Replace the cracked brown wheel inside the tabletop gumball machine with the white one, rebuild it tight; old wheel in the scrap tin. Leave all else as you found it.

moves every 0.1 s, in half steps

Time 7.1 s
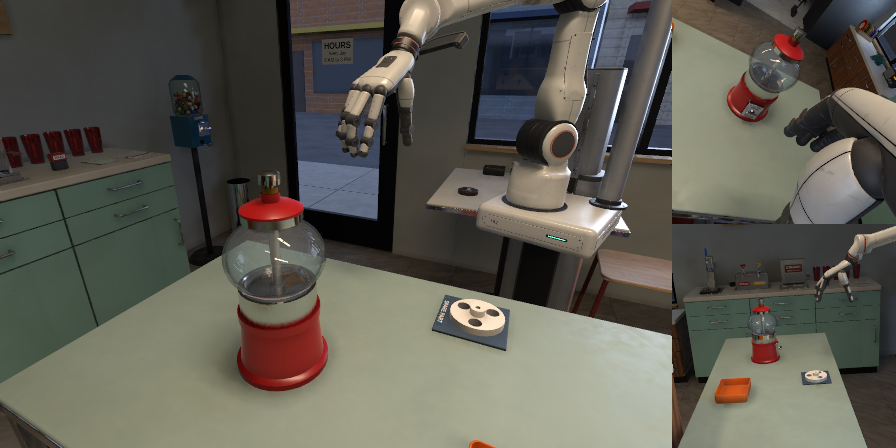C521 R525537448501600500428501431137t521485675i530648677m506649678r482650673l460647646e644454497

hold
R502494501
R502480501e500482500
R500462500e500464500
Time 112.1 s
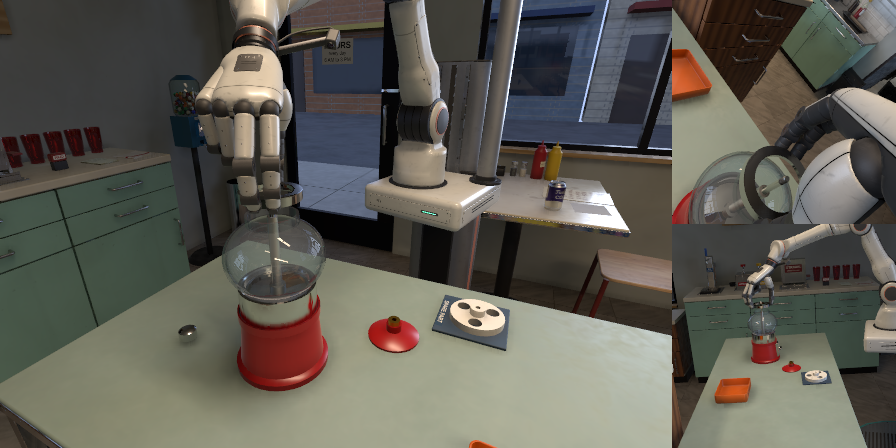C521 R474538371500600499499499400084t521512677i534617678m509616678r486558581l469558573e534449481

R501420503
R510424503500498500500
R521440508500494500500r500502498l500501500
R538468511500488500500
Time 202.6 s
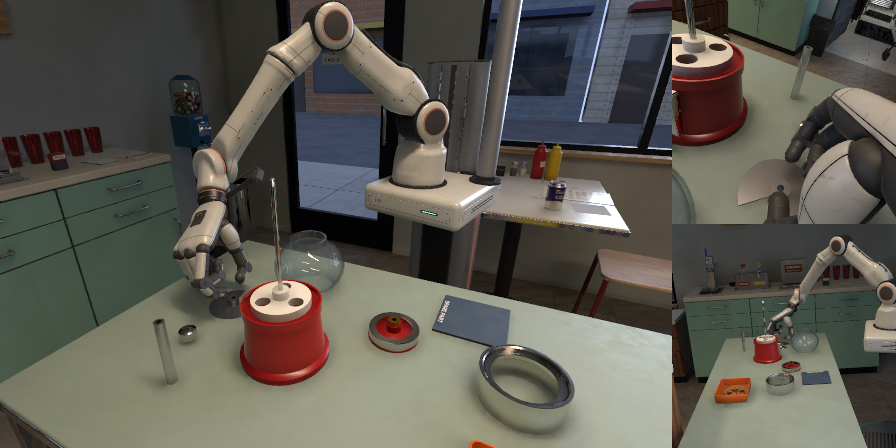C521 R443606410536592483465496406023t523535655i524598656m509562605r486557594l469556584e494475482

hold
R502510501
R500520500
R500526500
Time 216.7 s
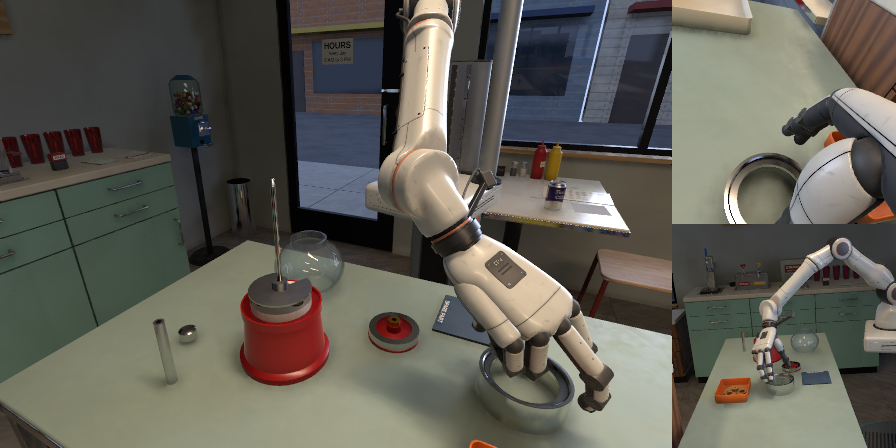C521 R565593347529594518554500416137t522484675i533648677m509649678r486557594l470555585e543473443

R499526502t500506502
R501536503t500513503i500495501m500495500r500500498l500500498
R501536503t500501500i500498500m500496500r500499500l501500500
R501530503t500506501i500497501r500500499l500500499
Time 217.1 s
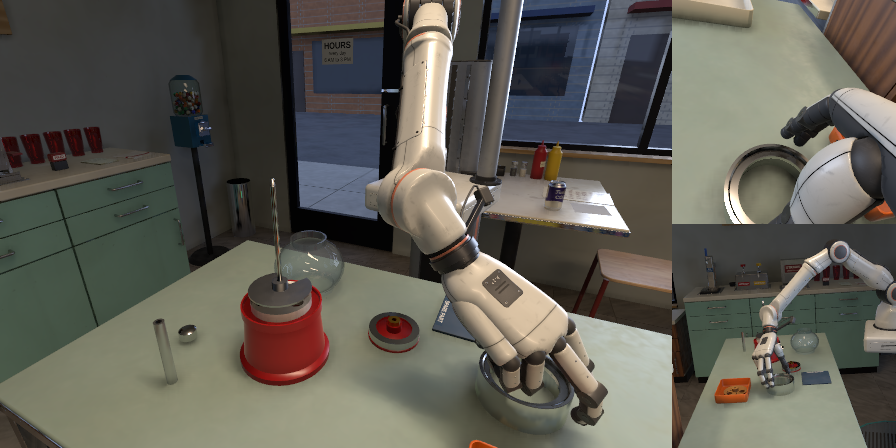C521 R565600347529594519554500416129t522494678i533643678m509645678r486557593l470555584e542477440

R499522502t499496499i500499500m500498500r500500501l500500501
R499512502i500496500m500495500
Rt500496499
R501498503i501497500m500495500
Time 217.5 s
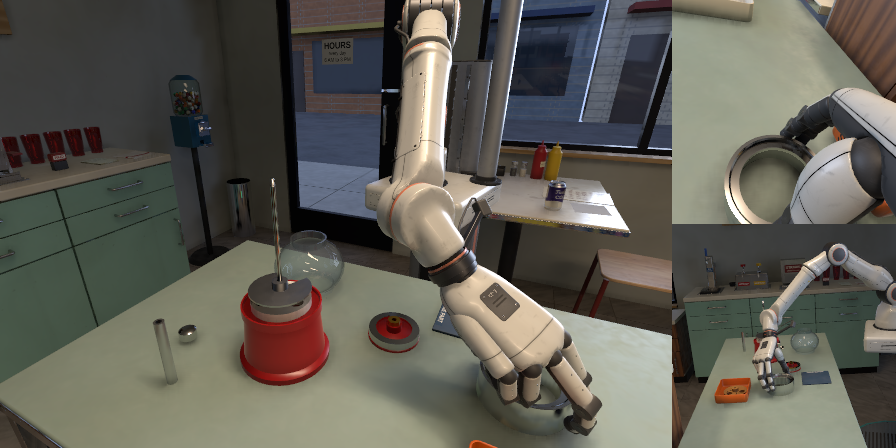C521 R565604347529594518554500416129t521490677i533640678m509640678r486557593l469555584e542479439

Ri501497500m500495500
Ri500497500m500495500
Ri500497499m500495500
Ri500497499m499500500
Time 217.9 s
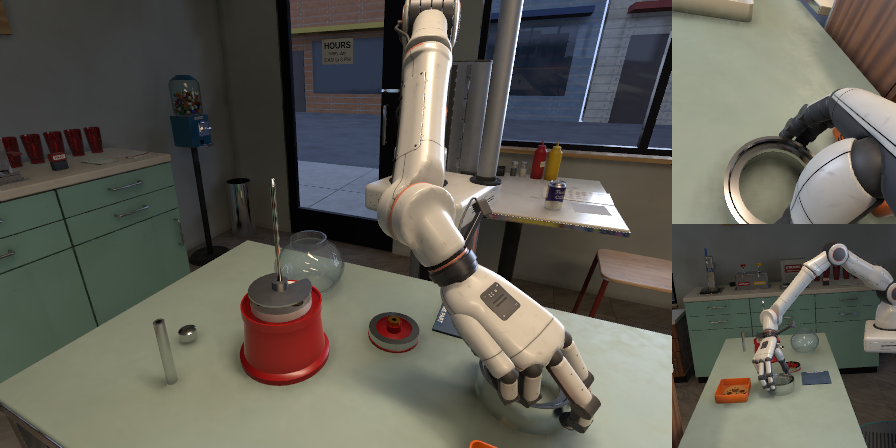C521 R565604347529594518554500416124t521490676i534635678m509634678r486557593l469555584e542479439

Ri500496500m500501500
Ri500494500m500502500
Ri500494500
Rt500508502i500497501m500497500r500500499l501500499
Rt500519504i499495501m500491500r500500496l501501497
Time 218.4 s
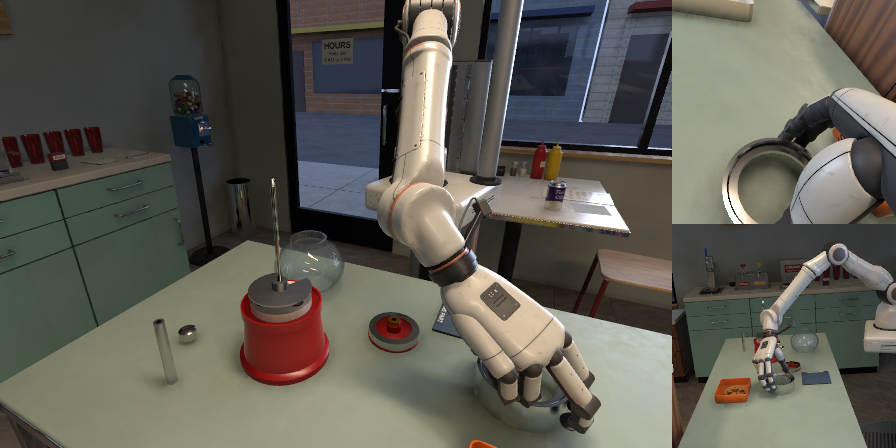C521 R565604347529594518554500416122t521489676i534630678m509635678r486557593l470555584e542478439

Rt501529504i499489501m500487500l501501496
Ri499485501r500500496l501501496
Rm500488500r500500496l501501496
Rt500523503i499484501r500500496
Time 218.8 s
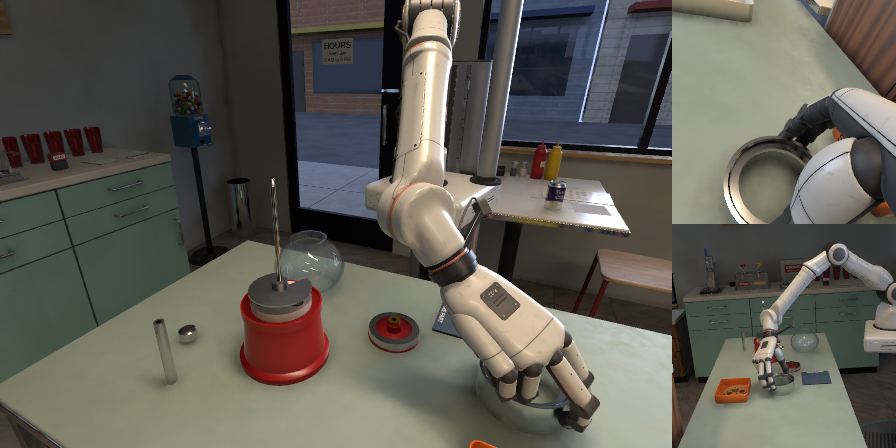C521 R565604347529594518554500416117t521495678i534632678m509633678r486557588l470557579e542478439

Rr500501496l500501497
Rr500501496l500501497
R498498503
Rm500489499r499501496l500501497
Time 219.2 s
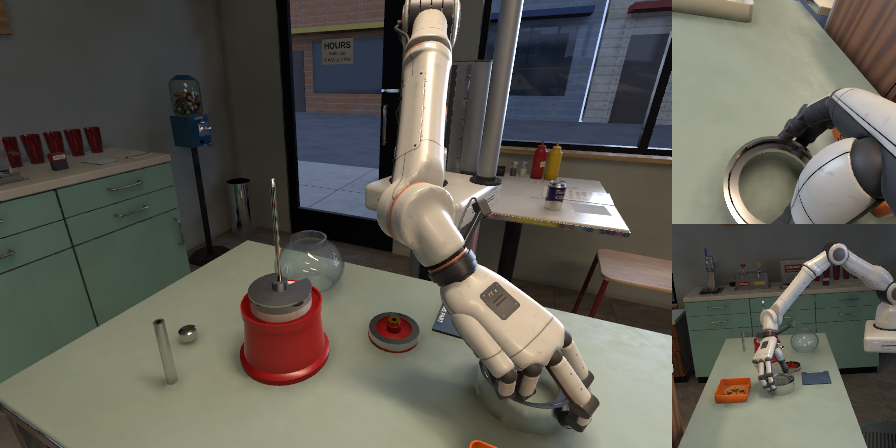C521 R565604347529594518554500416117t521494678i534632678m509632678r486558583l470558575e542478439

hold
hold
R500486504t501523503r500502499l500501499
R498468503
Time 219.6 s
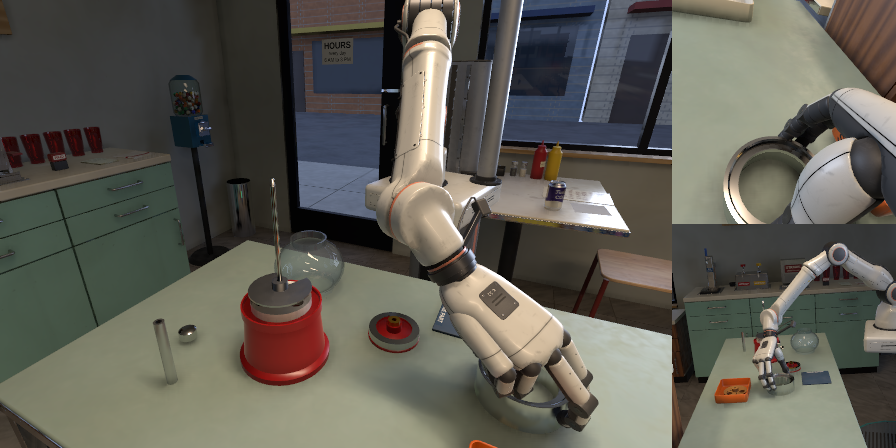C521 R564603348529594518554500416117t521494678i534632678m509632678r486559580l469559573e542478439

R491446504500502500500
R479430508500504500500t502523503r499502499
R456422516500508500500
R438420522500510500500
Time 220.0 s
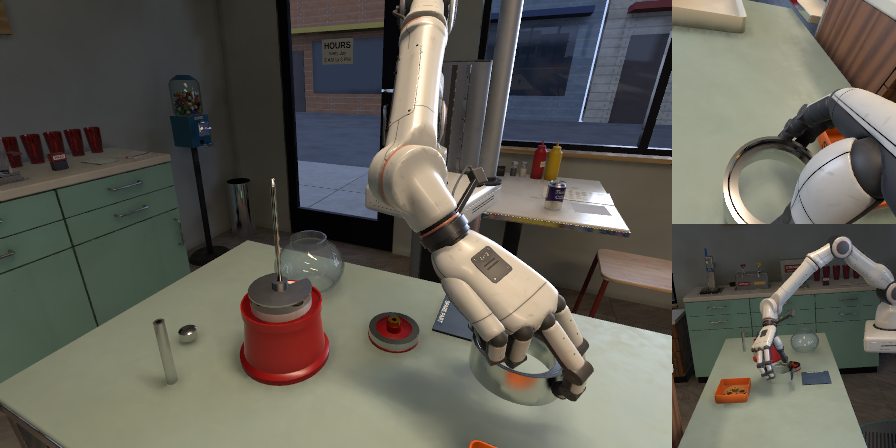C521 R560590349530594517551500414117t521494678i534632678m509632678r485561579l469560572e541470446

R427420525500512500500
R426422526501512498500
R426424526503512499500
R425422525502512501500
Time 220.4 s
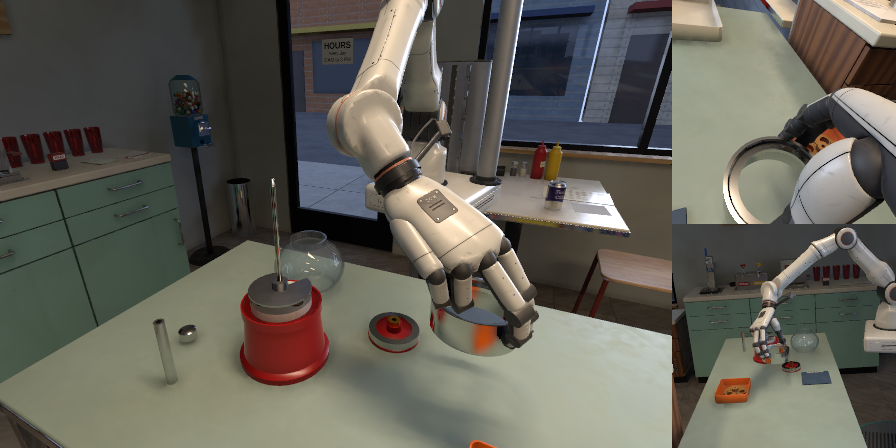C521 R544574353532594514542499409117t522494678i534632678m509632678r485561579l469560572e537462456

R426422526502514501500
R429424526503514499500
R427424525502512501500
R425422525502512501500
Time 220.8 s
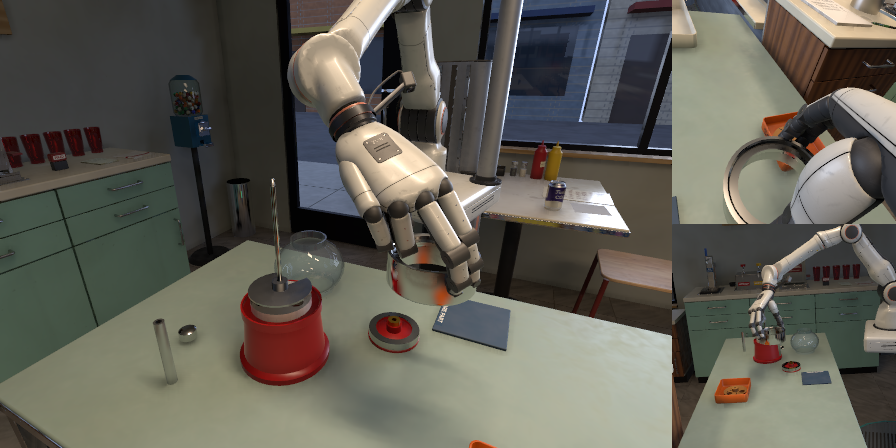C521 R528557358532594510532499405117t522494678i534632678m509632678r485561579l469560572e535456465

R426422526501512498500
R427422525500512500500
R426422526502512501500
R425420525502512501500
